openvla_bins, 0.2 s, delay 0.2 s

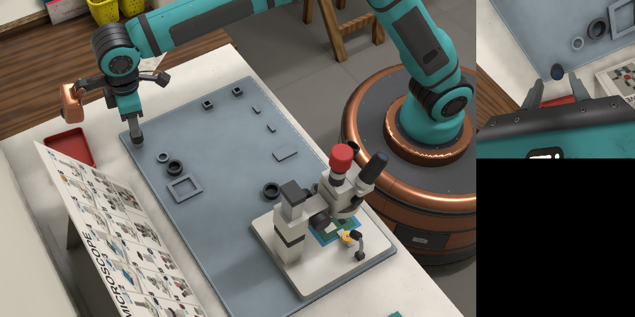R -237 -81 1426, 2 59 80, 30 76 -57, 50. Camera 1183, -2 -59 -80

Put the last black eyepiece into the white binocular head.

128 128 127 128 128 128 115
